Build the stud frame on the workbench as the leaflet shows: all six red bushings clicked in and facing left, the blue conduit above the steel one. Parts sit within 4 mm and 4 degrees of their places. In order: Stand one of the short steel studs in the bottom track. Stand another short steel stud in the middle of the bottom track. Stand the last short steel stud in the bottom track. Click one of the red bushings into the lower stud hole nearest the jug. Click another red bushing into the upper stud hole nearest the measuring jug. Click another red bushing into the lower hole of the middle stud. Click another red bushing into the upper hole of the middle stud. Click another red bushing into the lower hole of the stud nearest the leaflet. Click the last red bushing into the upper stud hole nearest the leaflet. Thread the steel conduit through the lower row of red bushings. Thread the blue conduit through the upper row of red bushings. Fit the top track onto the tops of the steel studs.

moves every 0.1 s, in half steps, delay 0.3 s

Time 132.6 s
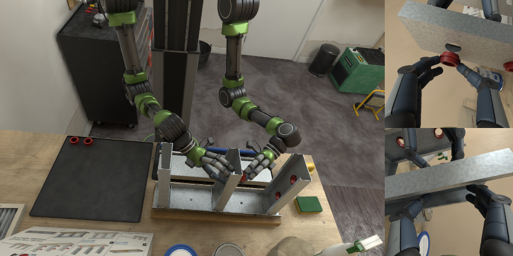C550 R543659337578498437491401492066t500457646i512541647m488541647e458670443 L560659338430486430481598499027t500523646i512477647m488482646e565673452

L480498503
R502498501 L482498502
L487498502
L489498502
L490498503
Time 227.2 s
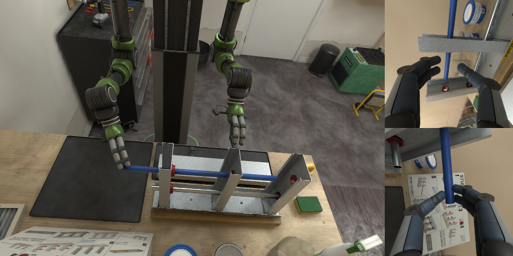C550 R462660343540523411497403474011t500487645i512514646m488514647e441648472 L557652363497526403502597526032t500525645i512477647m488476647e550646494

Rt500516493i500486494m500482492 L499524402
L496518427
L498510457
L498504480
hold
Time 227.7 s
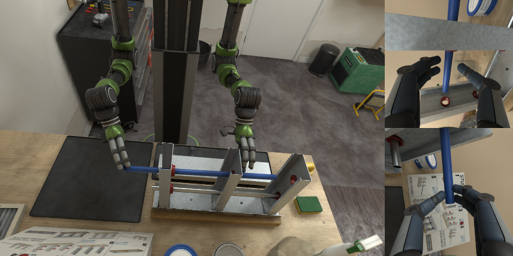C550 R462660343540523411497404474011t500486645i512514646m488514647e441648472 L559657343498525403502597525032t500525645i512477647m488476647e552648476

R499498502
hold
hold
hold
hold
R497500501 L499498502
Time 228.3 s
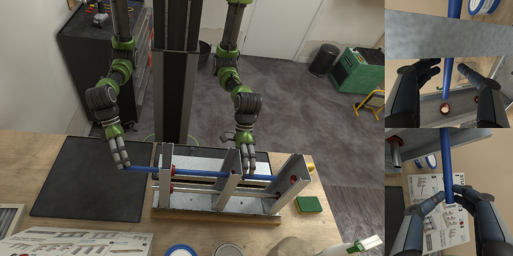C550 R462660343540523411497403474011t500486645i512514646m488514647e441648472 L559658340498526403502597526032t500525645i512477647m488476647e552648473

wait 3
Lt500496500i500504500m500504500
L499498502i500505500m500505500
Lt500495500i500505500m500505500
Lt500495500i500505500m500505500
Lt500496500i500505500m500505500
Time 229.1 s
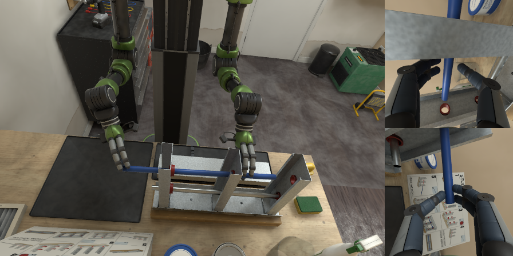C550 R462660343540523411497403474011t500486645i512514646m488514647e441648472 L559658340498526403502597526029t500524645i512478647m488478647e552648473

Lt500496500i500505500m500505500
R497492503 L497500501501500503500t500496500i500505500m500505500
R497488503501500503500 L497502501501500504500t500496500i500501500m500505500
R497486503 Lt500496499i500504499m500503499
R497490501 L497500501t500489495i500509496m500508496
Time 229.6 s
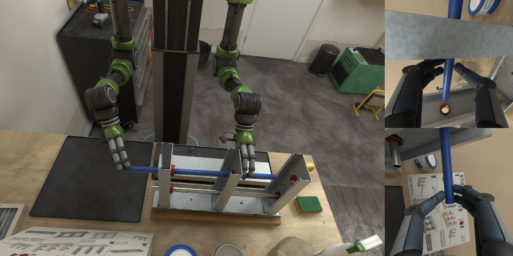C550 R462660343540523411497403474011t500486645i512514646m488514647e441648472 L559658340498526403502597526016t500518645i512484647m488484647e552648473

R499494502499500502500 Lt500483492i500515494m500513494
Lt500482491i500515493m500514493
Lt500482492i500515494m500515494
hold
L501500503
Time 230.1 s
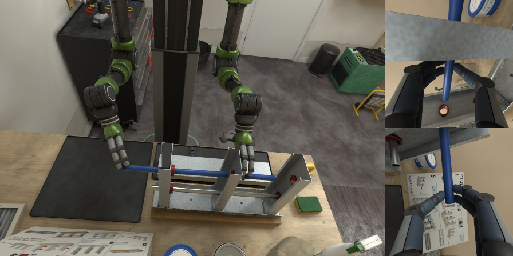C550 R461659343540524412499404474011t500486645i512514646m488514647e441648472 L559658340497526403501597526012t500515645i512486647m488486646e552648473

R508498503 L508498501500502500500
R518498504498502499500 L517498500
R531498502 L530498498
R542500502 L542498500
R551500501 L551498501
R552500502 L553498500
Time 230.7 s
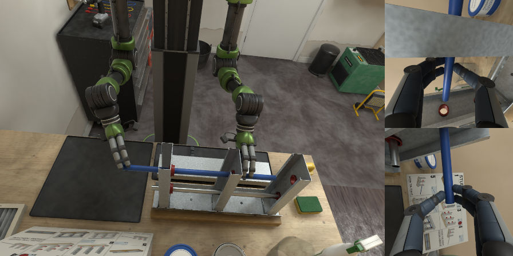C550 R463659343540523411499403474011t500486645i512514646m488514647e441648472 L561658340497526404501597526012t500515644i512486646m488486646e552648472

R551498501 L551498499
R549498500 L549498500
R544498501 L544498501
R542498500 L542498502
R544498503 L542498500
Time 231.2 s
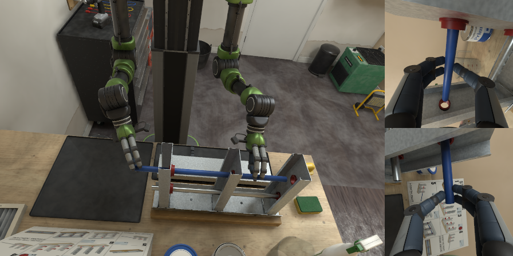C550 R473659342539523411499403474011t500486645i512514646m488514647e441648472 L570658339496526404501597526012t500515644i512486646m488486646e553648470

R544498501 L544498501
R546498501 L546498501
R546500501 L546500501
R534502501 L534502501
R521504501 L521504501
